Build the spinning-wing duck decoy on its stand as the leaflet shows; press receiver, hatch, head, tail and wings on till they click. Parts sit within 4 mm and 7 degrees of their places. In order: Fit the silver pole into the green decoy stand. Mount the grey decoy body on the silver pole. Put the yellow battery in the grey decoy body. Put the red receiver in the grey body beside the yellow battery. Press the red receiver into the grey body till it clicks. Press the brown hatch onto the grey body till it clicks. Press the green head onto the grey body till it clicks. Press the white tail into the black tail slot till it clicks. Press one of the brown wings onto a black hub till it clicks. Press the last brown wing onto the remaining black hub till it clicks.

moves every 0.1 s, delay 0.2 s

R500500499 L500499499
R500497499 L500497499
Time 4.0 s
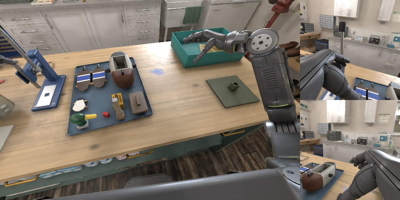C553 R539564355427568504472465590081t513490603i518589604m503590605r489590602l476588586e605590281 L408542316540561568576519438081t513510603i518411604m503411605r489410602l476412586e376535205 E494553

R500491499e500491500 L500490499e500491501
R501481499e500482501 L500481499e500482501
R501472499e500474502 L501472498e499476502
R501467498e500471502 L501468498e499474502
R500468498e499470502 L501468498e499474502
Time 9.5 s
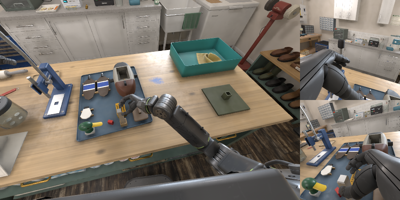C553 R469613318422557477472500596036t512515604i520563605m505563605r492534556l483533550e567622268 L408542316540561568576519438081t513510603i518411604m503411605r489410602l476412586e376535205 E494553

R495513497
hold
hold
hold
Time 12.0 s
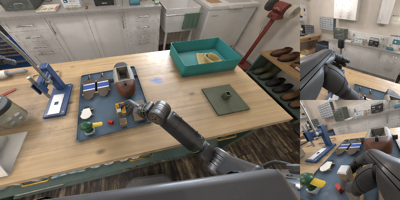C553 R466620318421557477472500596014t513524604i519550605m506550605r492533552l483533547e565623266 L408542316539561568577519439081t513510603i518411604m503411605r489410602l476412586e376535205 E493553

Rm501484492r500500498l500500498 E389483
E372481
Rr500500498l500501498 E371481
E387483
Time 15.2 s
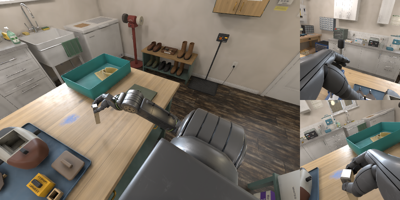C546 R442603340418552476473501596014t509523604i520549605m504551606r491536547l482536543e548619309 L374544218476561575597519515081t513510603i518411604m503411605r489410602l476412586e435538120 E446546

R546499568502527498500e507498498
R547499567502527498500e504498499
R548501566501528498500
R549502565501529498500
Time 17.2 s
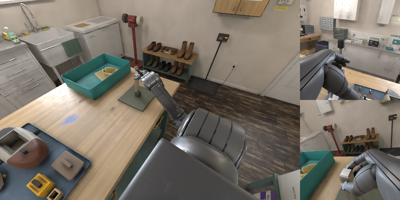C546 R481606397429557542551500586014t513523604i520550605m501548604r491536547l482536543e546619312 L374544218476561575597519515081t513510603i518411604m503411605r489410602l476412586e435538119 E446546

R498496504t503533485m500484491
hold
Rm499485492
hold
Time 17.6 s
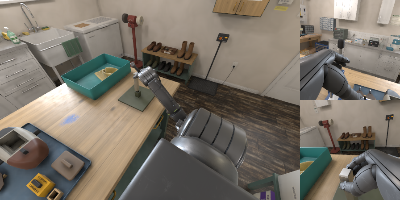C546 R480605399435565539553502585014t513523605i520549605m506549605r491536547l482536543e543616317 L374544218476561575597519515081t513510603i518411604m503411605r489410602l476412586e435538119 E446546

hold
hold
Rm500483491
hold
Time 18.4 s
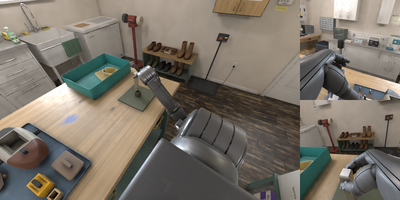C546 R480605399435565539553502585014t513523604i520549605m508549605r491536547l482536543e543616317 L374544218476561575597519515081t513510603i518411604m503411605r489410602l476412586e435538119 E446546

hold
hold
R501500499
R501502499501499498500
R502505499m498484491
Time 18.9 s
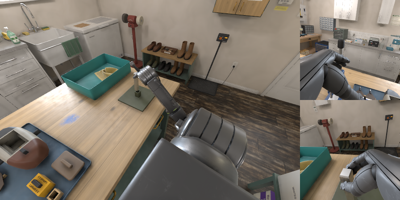C546 R480605399435565539553502585014t513523604i520549605m506549605r491536547l482536543e543616317 L374544218476561575597519515081t513510603i518411604m503411605r489410602l476412586e435538119 E446546

R502506500501498497500
R502507500
R501506500
R501507499
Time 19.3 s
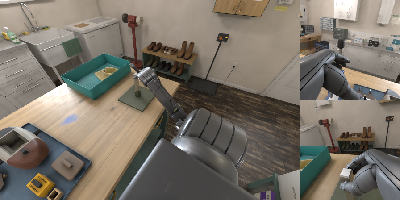C546 R480607399436567539552500585014t513523604i520549605m506549605r491536547l482536543e544616316 L374544218476561575597519515081t513510603i518411604m503411605r489410602l476412586e435538119 E446546

R501507499
R501507499
R501507499
R501507499
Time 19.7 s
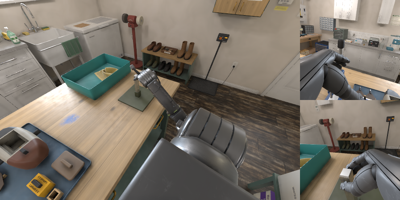C546 R480609399436567538552500586014t513523604i520549605m506549605r491536547l482536543e544617315 L374544218476561575597519515081t513510603i518411604m503411605r489410602l476412586e435538119 E446546

R501507499
R501507499
R501507499
R501507500
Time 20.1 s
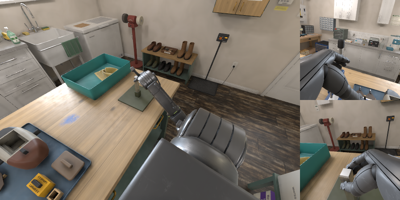C546 R480612399436567538552500586014t513523604i520549605m506549605r491536547l482536543e544618314 L374544218476561575597519515081t513510603i518411604m503411605r489410602l476412586e435538119 E446546

R501507500
R501507500e503500499
R501507499
R501506499m498483490
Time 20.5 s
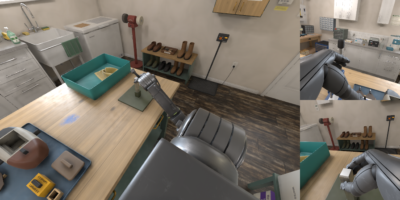C546 R480614399436567538552500586014t513523604i520549605m506549605r491536547l482536543e544618313 L374544218476561575597519515081t513510603i518411604m503411605r489410602l476412586e435538119 E446546

R501507499
R501507499
R501507499m497485491
R501506499
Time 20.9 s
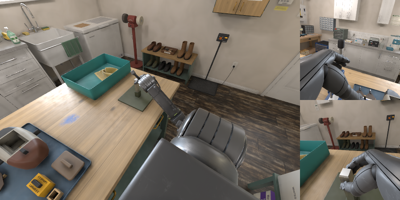C546 R480617399436567538552500586014t513523604i520549605m508549605r491536547l482536543e545618312 L374544218476561575597519515081t513510603i518411604m503411605r489410602l476412586e435538119 E446546

R501506500t504533485m498483490
R501506500m503481488
R501507500
Rm500483490
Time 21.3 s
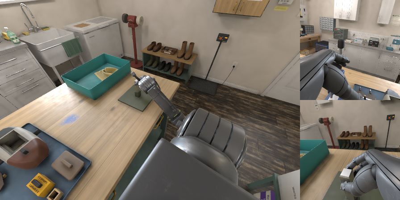C546 R480618399436567539552500586014t513523604i520549605m504549605r491536547l482536543e545619312 L374544218476561575597519515081t513510603i518411604m503411605r489410602l476412586e435538120 E446546

R500506500m499484491
hold
R501500501500500500500
R500500501t502532485m501483490
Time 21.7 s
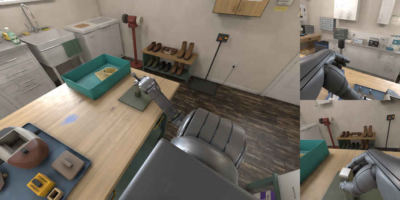C546 R480618399436566539552499586014t514523604i520549605m503549604r491536547l482536543e545619312 L374544218476561575597519515081t513510603i518411604m503411605r489410602l476412586e434538120 E446546

hold
hold
hold
hold
hold
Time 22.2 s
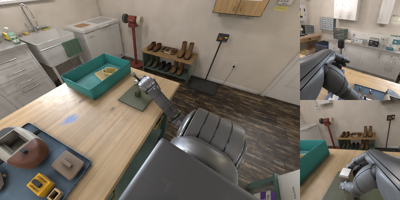C546 R480618399436566539551499586014t514523604i520549605m504549604r491536547l482536543e545619312 L374544218476561575597519515081t513510603i518411604m503411605r489410602l476412586e435538120 E446546

Rt501532486 Lr500501500
Li501500500r500515501l500505502
Li502500500m501500500r500540492l503528506
Lm502500500r502553468l506550491
Lr502539454l506548467
Ll502528461
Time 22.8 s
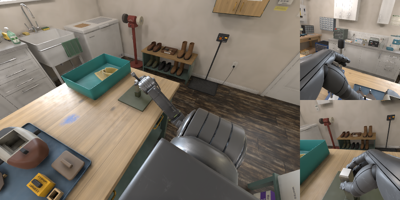C546 R480618399436566539552499586014t513523604i520549605m504549604r491536547l482536543e545619312 L374544218476561575597519515081t513510603i519411604m504411605r490450593l480440591e435538120 E446546

Ll501505473
Ll500499492
Lr500500498l501500498
Ll501500498 E513499
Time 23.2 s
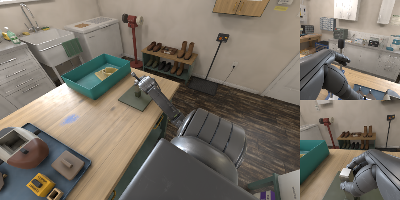C546 R480618399436566539552499586014t513523604i520549605m504549604r491536547l482536543e545619312 L374544218476561575597519515081t513511603i520411604m505411605r491466557l482468552e435538120 E446546

Ll501500498 E539497
E573494
E606491
E631490
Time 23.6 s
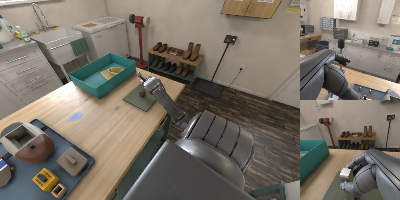C546 R501618400441566546562499579014t513523604i520549605m504549604r491536547l482536543e555619305 L373544234486561578598519503081t513511603i520411604m505411605r491466555l482468551e422538129 E453545

E645489
E647489
E637489
Rt500532486m500483491 E614491
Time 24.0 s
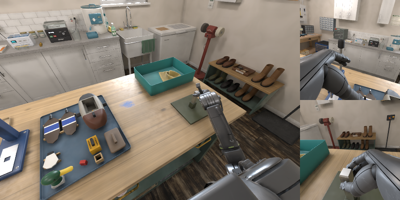C543 R594619372476566571594499533014t513523604i520549605m504549604r491536547l482536543e588620263 L397545301530561573584519450081t513511603i520411604m505411605r491467555l482468551e380539186 E486543

E582494
hold
Rm498485492
hold
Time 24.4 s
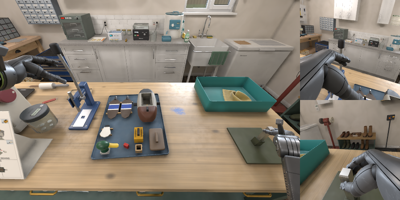C541 R644620322506566575600500492014t513523604i520549605m506549605r491536547l482536543e595621225 L434546336556561555557519420081t513511603i520411604m505411605r491467555l482468551e374540237 E509541

Rm497486493
Rm496488494
hold
Rm498484492
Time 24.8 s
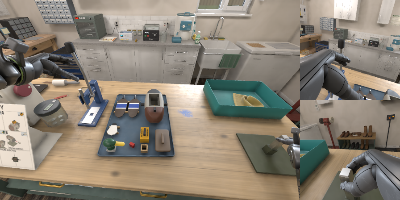C541 R646620318508566574599500490014t512523604i520549605m506550605r491536547l482536543e595621223 L437546337558561554555519419081t513511603i520411604m505411605r491467555l482468551e374540240 E510541

R501502499t500521493i498492497m499490495 L506505505502504502500t500496501i500506501m500504500
Rt500504499i500499499m499498499 L517518520506514507500t500495501m500505500
R500502498t500499500i500501500m498501500 L530532535511524514500t500496501m500505500
Rt499499500i500501500m499502500 L539542545515530519500t500494501i500502500m500501500l500499499
Rt499499500i500502500m499502500 L544547548518531523500t500498500i501500500m500502500
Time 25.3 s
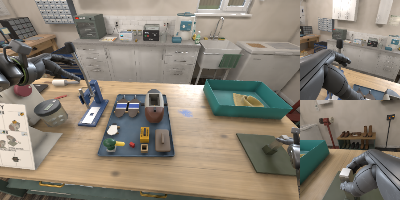C541 R646620319508566574599500490016t513522604i520550605m507550605r491536547l482536543e595621223 L439549340559562552548524416079t513507604i520417605m505414605r491467555l482468551e374543246 E510541

Rt499498500i500503500m500502500 L546549547520530526500
Rt500494499i500508500m500508500r500500501l500499502 L546549544521528528500i500499500
Rt500493499i500510500m500510500r501497503l500499503 L546548541522526529500
R500497497t500497500r500498505l501498504 L546549539523525529500
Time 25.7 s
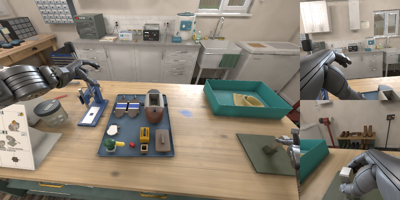C541 R646621318508567574599500490021t512519604i520553605m506553605r491536547l482536543e594621222 L452563354559568543511546412075t513504604i520417605m505417605r491466555l482467550e376558265 E510541

R500491495m499504500r500499503l500499502 L546549538524525530500
R499483492500499499500r500500502l501498503 L546549537524525530500
R497471488501497496500r500500502 L545549535524525530500
R494466486502495493500l501499502 L542547531523524529500
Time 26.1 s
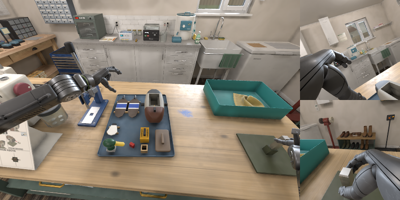C541 R646620317508566574599500490034t512515604i520562605m506562605r491534552l482534547e595621221 L465578367549575545472563427075t513504604i520417605m505417605r491466555l482467550e385571280 E510541

R489468489502491489500r500500502 L536542526520521525500
R484475493502489486500t500501500r500500502l500500501e505494478 L529536522518519522500
R481481496502487484500e504495477 L524532520516516520500e526476532
R476484499502485482500 L521530519515515519500e527494527
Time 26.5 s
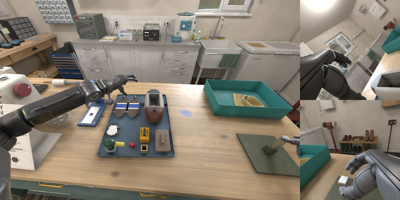C541 R644610314509565576600492496034t512515604i520562605m505562605r492533554l482532549e596619216 L478593377539576551438563453075t513504604i520417605m505417605r491466555l482467550e394571293 E510541

R471486501501484482500 L520530519515515519500
R466486502500483482500 L521531517515516519500
R457485502500481479500 L522534517516519520500
R450484502499480477500e503492479 L522537516517520521500
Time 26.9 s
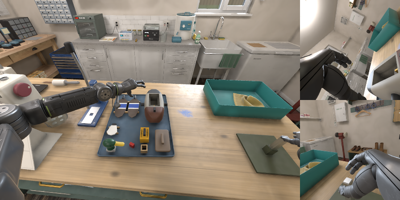C541 R636605314509562578596474510034t512516604i520562605m505562605r492533555l482532550e597618210 L484603383532575557420554475075t513504604i520417605m505417605r491466555l482467550e403573300 E510541

R458488501499483482500e503493484 L518529512513516517500
R473492501500489489500e503495491 L511518506
R488496500500495495500e502498496
L501502499502501502500
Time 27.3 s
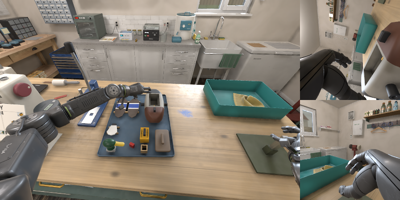C541 R623601315507562578584454528034t512516604i520562605m505562605r492533555l482532550e598616204 L491613388529572563408538498075t513504604i520417605m505417605r491466555l482467550e413582303 E510541

R498499499
hold
L499501499
L499513499
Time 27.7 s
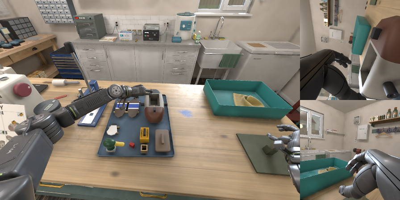C541 R621601315507561579582452530034t512516604i520562605m505562605r492533555l482532550e598616204 L492614389528572564407536501075t513504604i520417605m505417605r491466555l482467550e413583304 E510541

L500527499
L500536499
L500537499
L499532499
